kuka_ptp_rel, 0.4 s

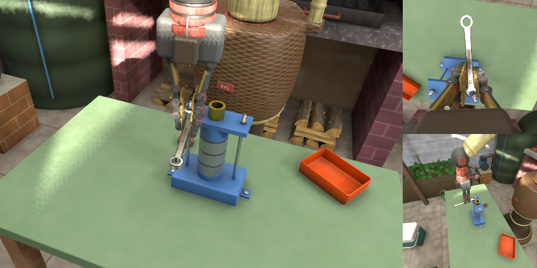R joints -10 25 26 74 0 55 -7, 679 110 215, -1 0 -100, 29 -96 0, 13. Torso joints 258. Camera 1091 317 547, -72 -31 -62, -44 89 6

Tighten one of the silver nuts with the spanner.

PTP_REL {A1 0.15, A2 -0.04, A3 0.43, A4 0.37, A5 0.31, A6 -1.11, A7 -0.25}
GRIP(0.3)
